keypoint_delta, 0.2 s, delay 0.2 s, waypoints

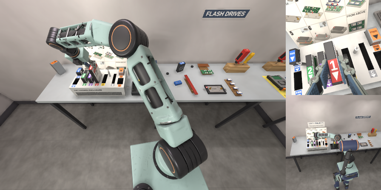R -356 440 590, 0 86 51, 100 0 1, 25. Base. Head -9 53. Camera 689, 0 79 61, 100 0 0

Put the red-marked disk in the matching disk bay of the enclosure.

R501553511524499502475499501 B500500500
